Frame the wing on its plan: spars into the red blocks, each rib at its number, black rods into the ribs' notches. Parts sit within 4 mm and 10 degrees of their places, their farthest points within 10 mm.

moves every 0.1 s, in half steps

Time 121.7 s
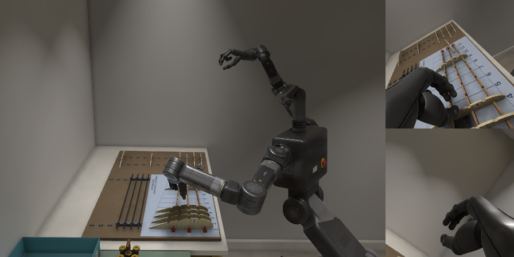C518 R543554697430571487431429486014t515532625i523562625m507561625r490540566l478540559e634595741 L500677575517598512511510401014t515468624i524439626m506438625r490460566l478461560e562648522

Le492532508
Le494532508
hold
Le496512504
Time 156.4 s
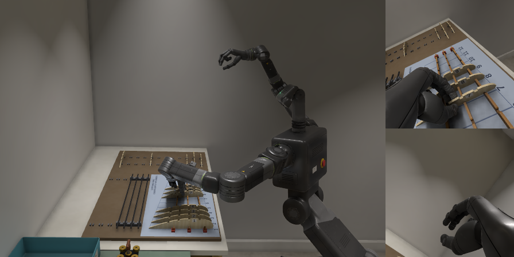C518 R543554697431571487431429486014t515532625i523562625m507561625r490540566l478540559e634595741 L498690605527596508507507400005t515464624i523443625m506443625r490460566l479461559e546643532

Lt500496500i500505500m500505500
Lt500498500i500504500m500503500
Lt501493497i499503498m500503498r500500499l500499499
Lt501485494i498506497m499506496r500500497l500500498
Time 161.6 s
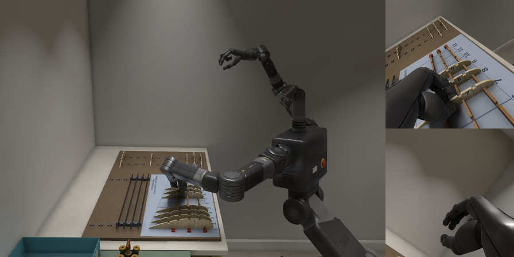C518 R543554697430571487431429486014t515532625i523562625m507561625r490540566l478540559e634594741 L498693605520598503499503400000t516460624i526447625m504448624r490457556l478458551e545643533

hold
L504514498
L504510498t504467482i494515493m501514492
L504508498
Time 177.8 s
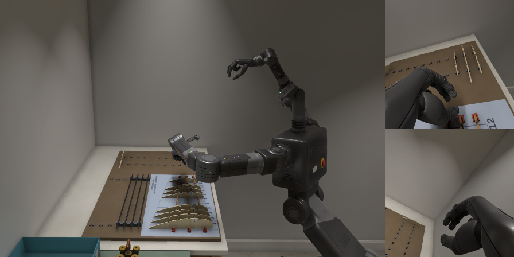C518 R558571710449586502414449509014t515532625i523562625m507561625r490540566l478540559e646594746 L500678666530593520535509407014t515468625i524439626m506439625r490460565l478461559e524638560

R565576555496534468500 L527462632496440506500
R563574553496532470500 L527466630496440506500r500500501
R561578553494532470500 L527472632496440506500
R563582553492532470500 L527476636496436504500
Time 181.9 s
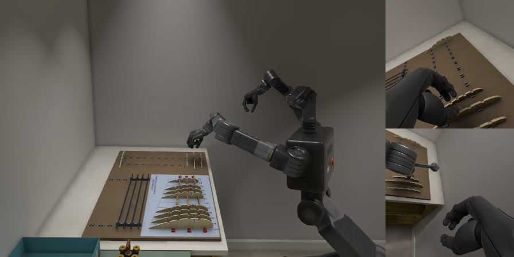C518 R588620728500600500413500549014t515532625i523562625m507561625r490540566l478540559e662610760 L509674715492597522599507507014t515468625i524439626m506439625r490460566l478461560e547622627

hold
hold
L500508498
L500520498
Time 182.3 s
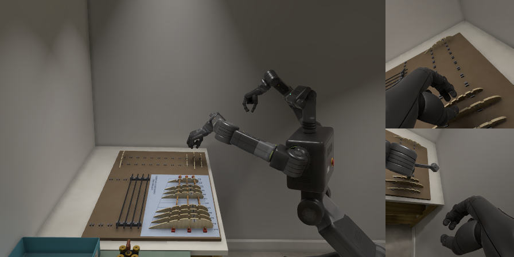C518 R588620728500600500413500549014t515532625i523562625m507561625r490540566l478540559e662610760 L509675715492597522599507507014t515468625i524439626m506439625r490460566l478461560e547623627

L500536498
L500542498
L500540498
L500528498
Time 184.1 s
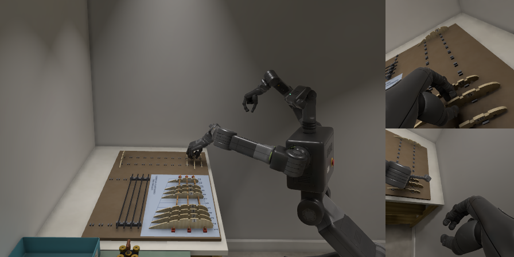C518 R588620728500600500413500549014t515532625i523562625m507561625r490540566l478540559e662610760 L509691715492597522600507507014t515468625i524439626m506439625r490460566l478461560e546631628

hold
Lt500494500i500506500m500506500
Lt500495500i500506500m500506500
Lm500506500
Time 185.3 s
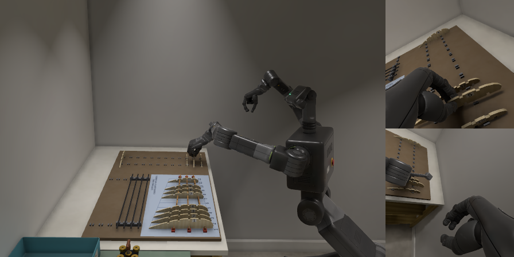C518 R588620728500600500413500549014t515532625i523562625m507561625r490540566l478540559e662610760 L509688715492597522600507507000t515460624i524446625m507446625r490460561l479460556e546629627

L500460498
L500472498r500499497l500499498
hold
hold
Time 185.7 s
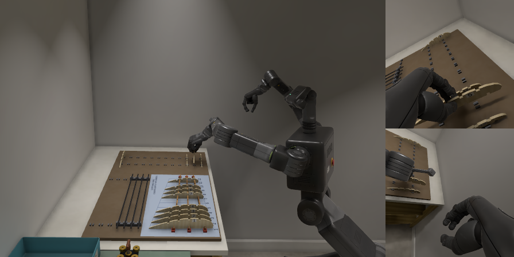C518 R588620728500600500413500549014t515532625i523562625m507561625r490540566l478540559e662610760 L509681715492597522600507507000t515460624i524446625m507446625r491459558l479459553e546626627

Lr499499499l500499498
hold
L501496494
L499494478500506500500r500499499
L496488457500514500500e479482448
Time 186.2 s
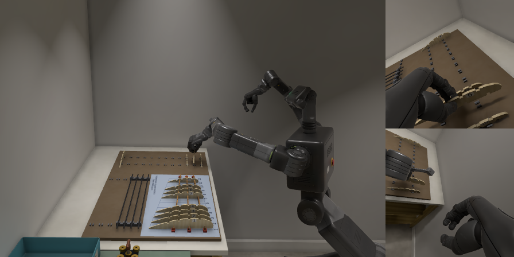C518 R588620729500600500413500549014t515532625i523562625m507561625r490540566l478540559e662610760 L509681713492597522600507505000t515460624i524446625m507446625r490458556l478458551e545626625

L493482424500524500500e466478406
L489476397500532500500e462474373
L486474375500538500500e465482343
L486470364500544500500e477488327
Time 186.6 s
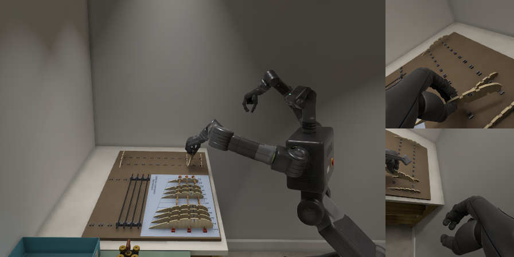C518 R588620728500600500413500549014t515532625i523562625m507561625r490540566l478540559e662610760 L507677694497597524598508484000t515460624i524446625m507446625r490458556l478458551e539622603

L487470360500546500500e492500327
L487472358500546500500e507508329
L487478358500546498500e521518335
L487480358500546498500e533520345
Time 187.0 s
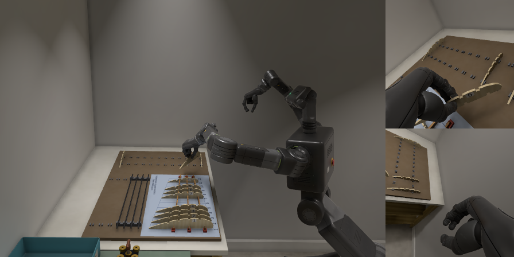C518 R588620728500600500413500549014t515532625i523562625m507561625r490540566l478540559e662610760 L505672668504597524589507455000t515460624i524446625m507446625r490458556l478458551e539622570

L487488358498548500500
L487488360500548502500
L487496358500548502500
L487504357500548500500
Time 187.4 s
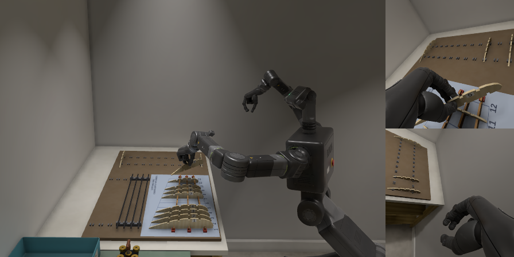C518 R588620728500600500413500549014t515532625i523562625m507561625r490540566l478540559e662610760 L503671644509597522574508433000t515460624i524447625m507446625r490458556l478458551e548629545

L489512359498550500500
L490516361498550500500
L492522363500550500500e539524453
L492526361500550502500t503482493i497510496m499509496r500499500e534516463
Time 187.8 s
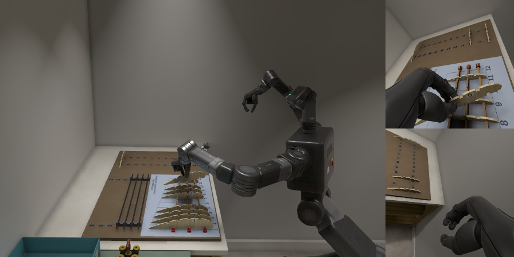C518 R587620728500600500413500549014t515532625i523562625m507561625r490540566l478540559e662610760 L501674617516597518550508414000t515460624i524446625m507446625r490458556l478458551e557637532

L494528364500548502500
L496528368500548502500
L495526384500542500500
L496524406500536500500
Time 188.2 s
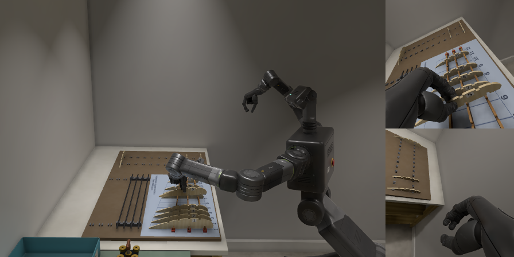C518 R587620728500600500413500549014t515532625i523562625m507561625r490540566l478540559e662610760 L499681590520597513520509402000t515460624i524446625m507446625r490457556l478458551e561639529

L499526439498524500500
L502526470
L503518492
hold
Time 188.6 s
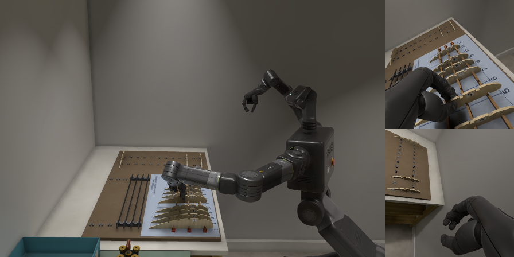C518 R587620728500600500413500549014t515532625i523562625m507561625r490540566l478540559e662610760 L499685584521597511512508401000t515460624i524446625m507446625r490457556l478458551e560640529

hold
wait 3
L504496503
L503494505
hold
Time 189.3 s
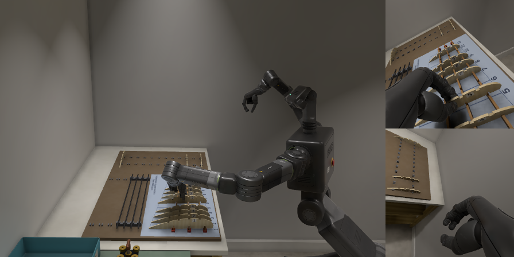C518 R587620728500600500413500549014t515532625i523562625m507561625r490540566l478540559e662610760 L499685584521597510512508401000t515460624i524446625m507446625r490457556l478458551e560640529

L504496503
hold
hold
L502498500500502502500
L504500501500504502500
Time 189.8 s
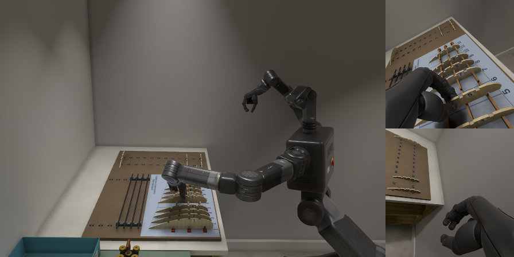C518 R587620728500600500413500549014t515532625i523562625m507561625r490540566l478540559e662610760 L499685585521597510512508401000t515460624i524446625m507446625r490457556l478458551e560640529

L504504501502504502500
L502506500
L502508500500502498500
L500508500
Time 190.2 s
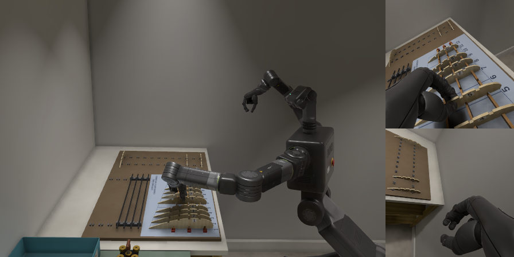C518 R587620728500600500413500549014t515532625i523562625m507561625r490540566l478540559e662610760 L499686584520597511510509401000t515460624i524446625m507446625r490457556l478458551e560640529

L502510502501500496500
L500510500501500496500
L500512500
L502514500
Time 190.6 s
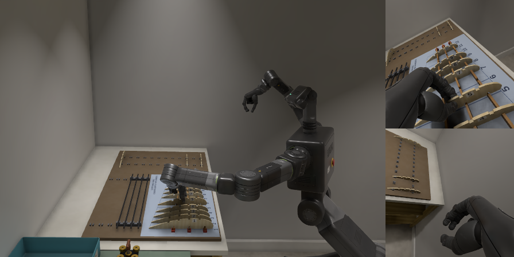C518 R588620728500600500413500549014t515532625i523562625m507561625r490540566l478540559e662610760 L499688585523597511509509401000t515460624i524446625m507446625r490457556l478458551e559641531

L502516498
L504514499499500504500
L504514499
L506516499497500506500
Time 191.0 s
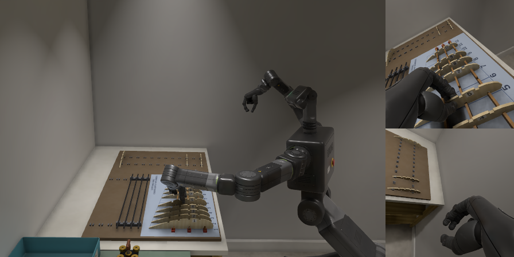C518 R588620728500600500413500549014t515532625i523562625m507561625r490540566l478540559e662610760 L499689585522597511509509401000t515460624i524446625m507446625r490457556l478458551e559641530

L504520499497500504500t503483494m498510495
L506520499
hold
L504510499
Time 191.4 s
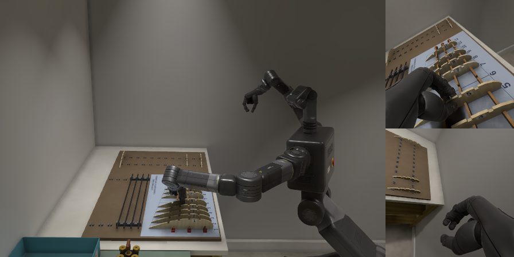C518 R588620728500600500413500549014t515532625i523562625m507561625r490540566l478540559e662610760 L499691585520597511509509401000t515460624i524446625m506446625r490457556l478458551e560641530

L502506498
hold
hold
Lt503480492i498511496
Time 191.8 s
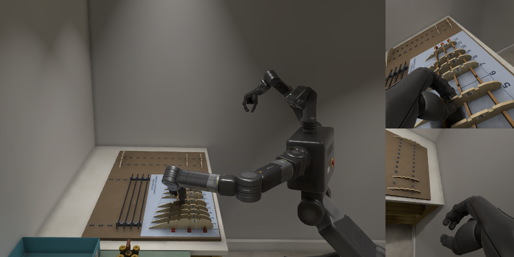C518 R588620728500600500413500549014t515532625i523562625m507561625r490540566l478540559e662610760 L499691585520597510509509401000t515460624i524446625m506446625r490457556l478458551e560641530

L502506498502498500500t504469485i496516493m499515492
L502506498504498501500t505467482i495518491m499516490
L502506498506498501500t505467482m499517490
L500506498506498501500
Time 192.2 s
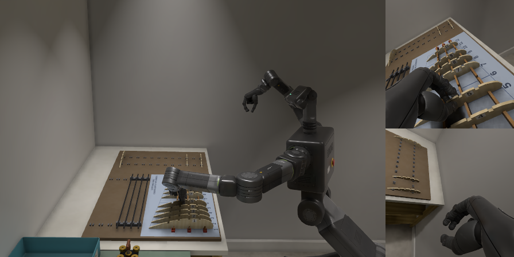C518 R588620728500600500413500549014t515532625i523562625m507561625r490540566l478540559e662610760 L499691585519597514510512401000t516459624i527447625m506446625r490457556l478458551e560641529

L502506498506498499500i493517492
L502506498506498499500
L504508499504500501500
L504510499501500504500
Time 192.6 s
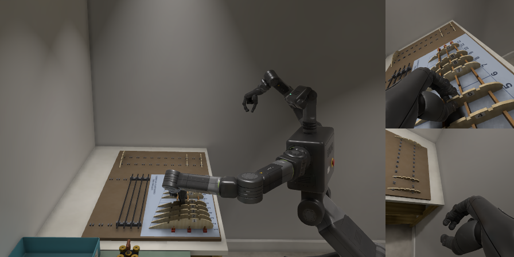C518 R588620728500600500413500549014t515532625i523562625m507561625r490540566l478540559e662610760 L499691585519597517511515402000t516459624i527447625m506446625r490457556l478458551e561642528

L506512501501500506500
L506516501499500506500
L506520499
L506524499
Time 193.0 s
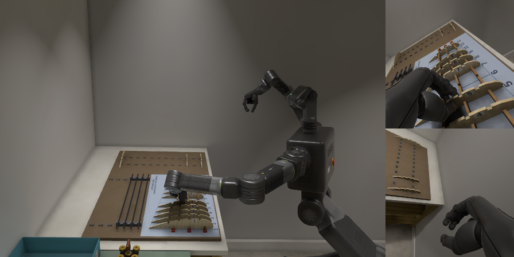C518 R588620728500600500413500549014t515532625i523562625m507561625r490540566l478540559e662610760 L499692585515597518510516402000t516459624i527447625m506446625r490457556l478458551e562642527

L506520499498500500500t504466482i492516492m499516491
L506514499
L504512499
hold
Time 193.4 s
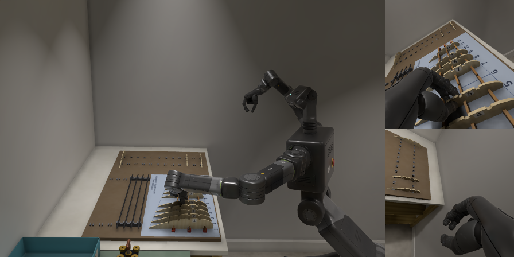C518 R588620728500600500413500549014t515532625i523562625m507561625r490540566l478540559e662610760 L499692584515597518511516402000t517459624i528447625m506446625r490457556l478458551e563642527

hold
L506510499t502477490i493511496m499511495
Lt500494498i498502499m500503499
L504508499t500501500i501500500m500499500
L504508501t501502500i501499500
L504502501t501502500i501499499m500499499
